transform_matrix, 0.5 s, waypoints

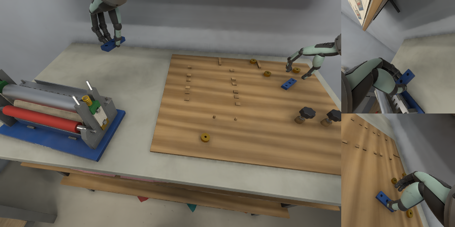R 673 -429 71, -1 1 -100, 79 61 0, 38, tips 12 15 105, 18 65 105, 4 65 105. L 630 147 202, 0 0 -100, -50 -87 0, 16, tips 11 -24 104, 17 -53 105, 2 -53 106. Base. Head 0 34. Camera 235 -2 399, 62 0 -78, 0 -100 0
right matrix: -0.607 0.795 -0.005 0.673 0.795 0.607 0.007 -0.429 0.009 0.000 -1.000 0.071; gripper: 0.038; thumb: 0.012 0.015 0.105; index: 0.018 0.065 0.105; middle: 0.004 0.065 0.105
left matrix: 0.866 -0.500 -0.005 0.630 -0.500 -0.866 0.003 0.147 -0.006 0.000 -1.000 0.202; gripper: 0.016; thumb: 0.011 -0.024 0.104; index: 0.017 -0.053 0.105; middle: 0.002 -0.053 0.106
base: 0.000 0.000 0.000
head: 0.000 0.601

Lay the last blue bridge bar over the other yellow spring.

right matrix: -0.605 0.796 -0.001 0.680 0.796 0.605 0.001 -0.438 0.002 0.000 -1.000 0.021; thumb: 0.012 0.014 0.105; index: 0.018 0.065 0.106
left matrix: 0.866 -0.500 -0.005 0.630 -0.500 -0.866 0.003 0.147 -0.006 0.000 -1.000 0.203; gripper: 0.002; thumb: 0.012 -0.044 0.097; index: 0.017 -0.041 0.101; middle: 0.003 -0.045 0.102
